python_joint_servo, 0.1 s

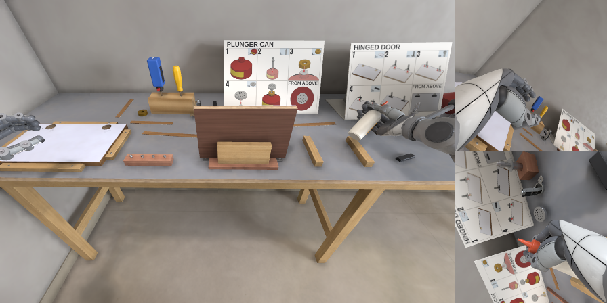R joints 31 48 0 81 -109 46 -54, 793 -370 138, 76 61 22, 47 -28 -84, 0, tips 19 52 130, 25 57 136, 6 48 130, -12 56 128. L joints -35 53 28 128 13 5 121, 447 498 197, 71 -71 -3, -65 -64 -40, 38, tips 14 -24 134, 25 -78 135, 6 -78 135, -11 -78 131. Torso joints 565. Base. Camera 137 11 453, 75 10 -65, 13 -99 0
right.servo_j([0.546, 0.837, -0.001, 1.411, -1.911, 0.802, -0.950])
right.gripper.move(0.000)
right.move_thumb(0.019, 0.052, 0.130)
right.move_index(0.025, 0.057, 0.136)
right.move_middle(0.006, 0.048, 0.130)
right.move_ring(-0.012, 0.056, 0.128)
left.servo_j([-0.610, 0.929, 0.496, 2.227, 0.224, 0.094, 2.104])
left.gripper.move(0.038)
left.move_thumb(0.014, -0.024, 0.134)
left.move_index(0.025, -0.078, 0.135)
left.move_middle(0.006, -0.078, 0.135)
left.move_ring(-0.011, -0.078, 0.131)
torso.move(0.565)
base.move(0.000, 0.000, 0.000)

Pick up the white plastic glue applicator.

right.servo_j([0.507, 0.837, -0.009, 1.467, -1.981, 0.711, -1.010])
right.move_thumb(0.024, 0.072, 0.119)
right.move_index(0.020, 0.033, 0.124)
right.move_middle(0.006, 0.044, 0.127)
right.move_ring(-0.012, 0.054, 0.128)
left.move_index(0.025, -0.077, 0.136)
left.move_middle(0.006, -0.078, 0.136)
